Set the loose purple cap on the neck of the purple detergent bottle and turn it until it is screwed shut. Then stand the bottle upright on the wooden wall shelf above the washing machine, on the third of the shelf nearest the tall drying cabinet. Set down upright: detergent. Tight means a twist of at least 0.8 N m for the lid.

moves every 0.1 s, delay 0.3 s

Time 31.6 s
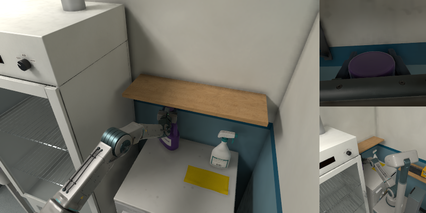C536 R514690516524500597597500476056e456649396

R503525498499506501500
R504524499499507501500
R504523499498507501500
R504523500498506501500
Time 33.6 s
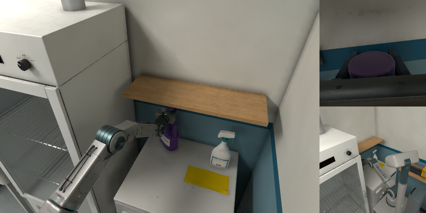C536 R516690514540500592592500460056e451648398

R505523502
R505523502498506501500
R506524502498507501500
R507524502498508500500
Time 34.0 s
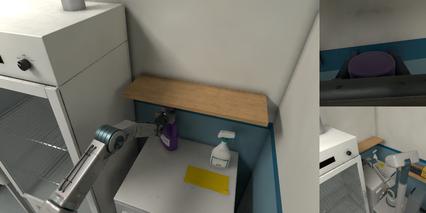C536 R516690514543500590590500457056e450647399

R507524502498508500500
R507523503498508501500
R507523503498507501500
R506523503498506500500
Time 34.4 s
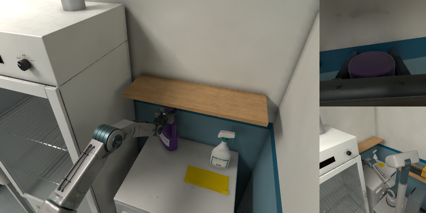C536 R517690514547499588588500453056e448647400

hold
R507524504498506501500
R507523504
R507523504498506500500
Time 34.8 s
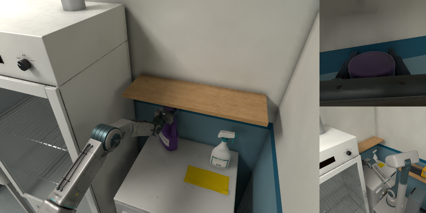C536 R517690514551499586586500449056e447647401

R507524504
R502501504498500501500
hold
hold
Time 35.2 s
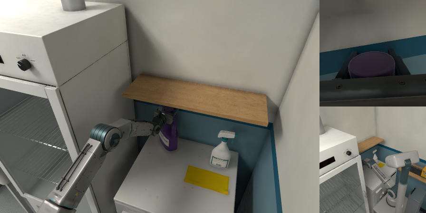C536 R517690513553499585585500447056e446648401

R500501501
hold
R500501501
R499495500
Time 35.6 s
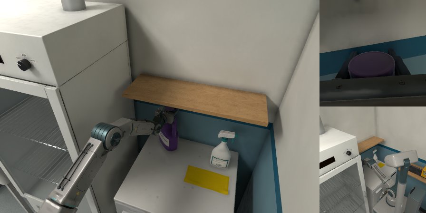C536 R518690514553501585585500447056e446646401

R499486499501501499500
R498476496
R497467492
R491472481501498500500
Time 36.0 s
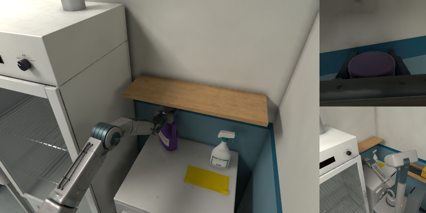C536 R518690514553501585585500447056e446646401

R485485468499496501500
R480492456498495501500
R477493450499495501500
R475494447499495500500
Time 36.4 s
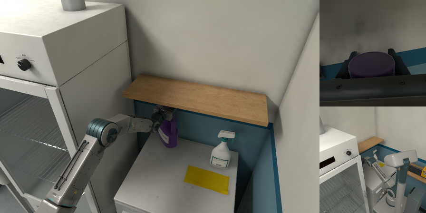C536 R516681509552498586586500448056e444638398

R475495447499494501500
R476494447499494501500
R476495447499494500500
R475493447499494500500
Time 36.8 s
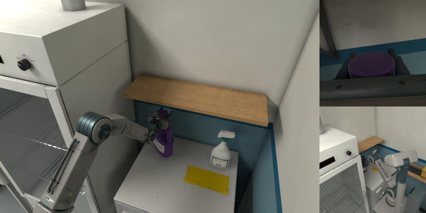C536 R507680489546499589589500454056e442623387

R475490448499494500500
R476480451499494501500
R478470457499493501500
R481457468499492500500
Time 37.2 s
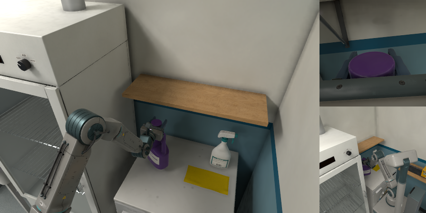C536 R497679467538499592592500462056e440611375

R485448479500493500500
R490441490500494500500
R492439498499494500500
R494438501499494500500
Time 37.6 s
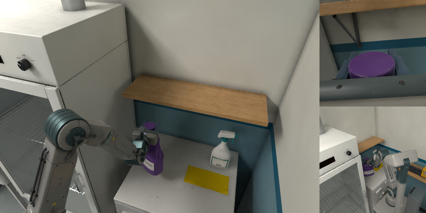C536 R489666451529500596596500471056e434599359

R495439501499495500500
R495440501499495500500
R494440501499495500500
R494440501499495500500
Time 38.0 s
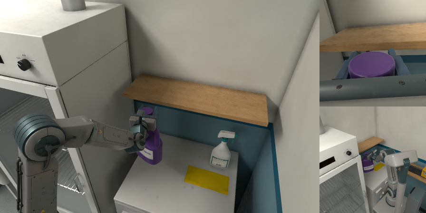C536 R486642450520499598598501480056e424592344

R495439500499495500500
R496439500499496500500
R498439500
R498439500
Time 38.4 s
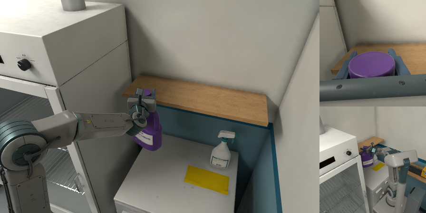C536 R483618450513499599599501487056e418589335

R499439499
R500439500
R501440502
R503447514499503500500
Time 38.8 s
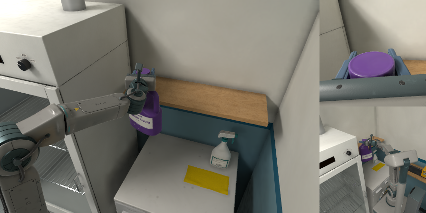C536 R483594451510499599599500490056e415588331

R506456530500506500500
R509472545500509500500
R511487553501510500500
R512497554500511500500
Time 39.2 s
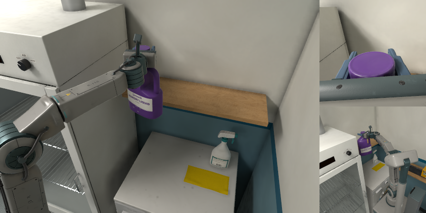C536 R484572454513501599599500487056e416588333

R512499553500511500500
R512499551499511500500
R511499549499511500500
R509501542499509500500
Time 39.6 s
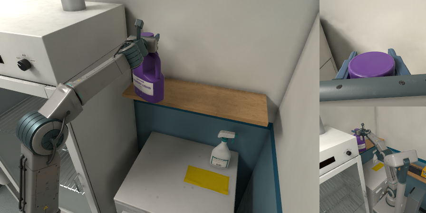C536 R489568477527499596596500473056e423593349

R507503534500506499500
R506504523500504500500
R505503513
R502501505
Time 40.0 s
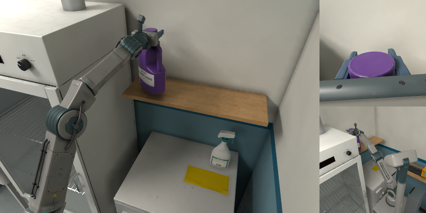C536 R493570498539499592592500461056e426605374

hold
hold
hold
hold
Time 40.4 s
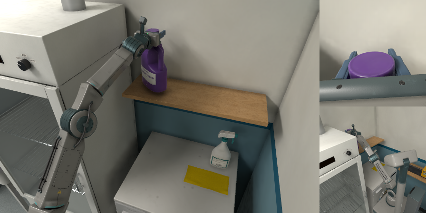C536 R495573505542498591591500458056e430615385

hold
hold
R498496494
R497496493
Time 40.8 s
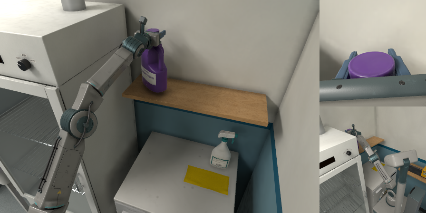C536 R495573505542499591591500458056e431615385

hold
hold
hold
hold
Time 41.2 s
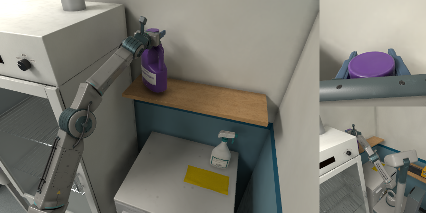C536 R495572504542498591591500458056e430614384

hold
R498499496
R498501496
R498503496
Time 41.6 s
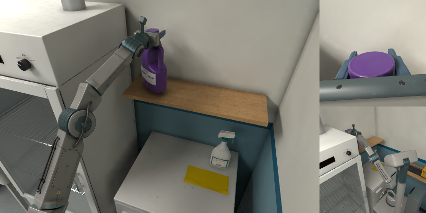C536 R495572504542498591591500458056e430613384

R498502496
R498502496
R499502496
R499503497
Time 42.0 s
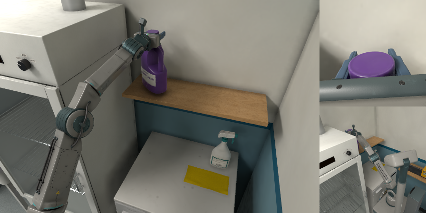C536 R495574504542498591591500458056e429612383

R499503497
R499502496
R499502496
R499504497
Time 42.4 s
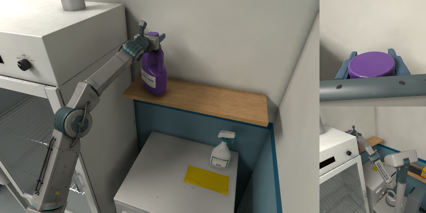C536 R495577504542499591591500458056e428611381

R499506498
R499497499499500501500
R500497499498500501500
R499497499
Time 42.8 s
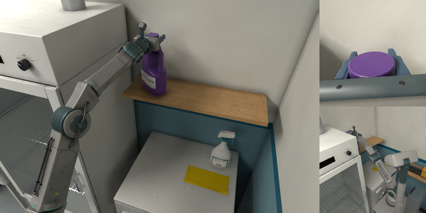C536 R495577503542497591591501458056e427610380

hold
hold
hold
R499499497498499500500
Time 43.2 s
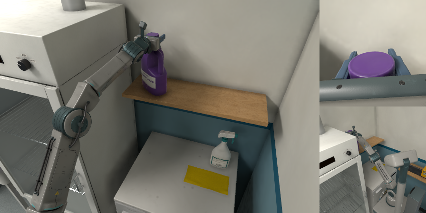C536 R495577503542498591591501458056e427610381

R499503497500499499536
hold
hold
R500506502
R499504500
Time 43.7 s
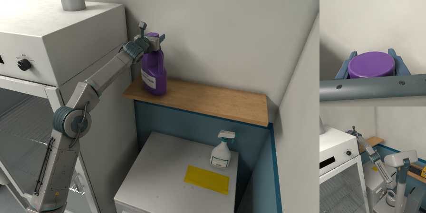C536 R495577503541497591591500459064e427609380

R496500489
R491499479
R486499468
R482500461
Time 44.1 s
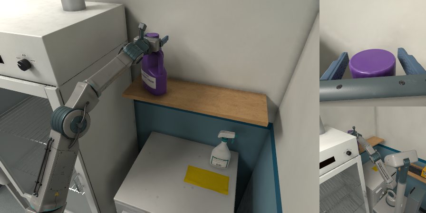C536 R494578503541498591591500459092e427609379

R481500456500499501500
R480499455500497501500
R481499458500497500500
R482499463499497500500
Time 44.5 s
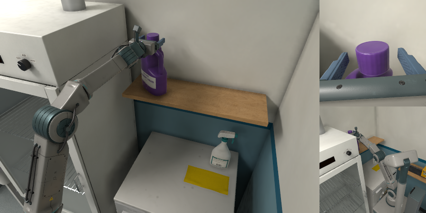C536 R489578491541498591591500458092e423598363

R484501472500497500500
R488501479500497500500
R494501487
hold
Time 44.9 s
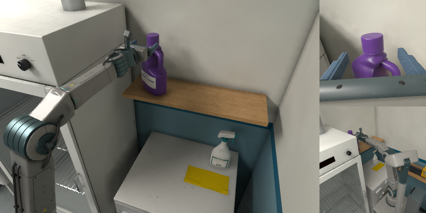C536 R482577473539499592592500461092e420590342

R500501500
hold
hold
hold
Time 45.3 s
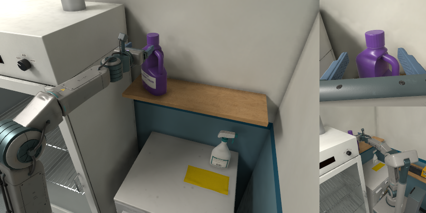C536 R478578467536499593593500464092e416589336

hold
hold
R501501502
R501501503
hold
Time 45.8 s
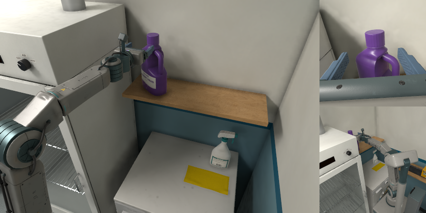C536 R478578467536499593593500464092e416589336

R500500501
hold
hold
hold
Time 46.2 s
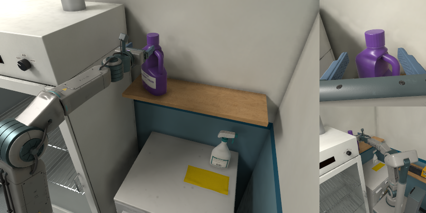C536 R479578468536499593593500464092e417589337

hold
hold
hold
hold
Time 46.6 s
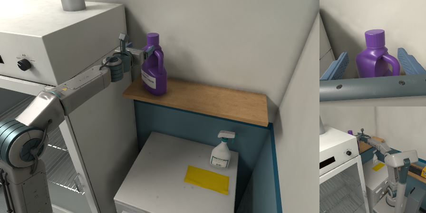C536 R479578468536499593593500464092e417589337

hold
hold
hold
hold
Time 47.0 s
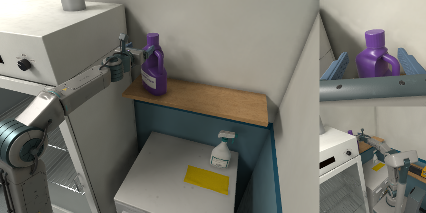C536 R479578468536499593593500464092e417589337

done
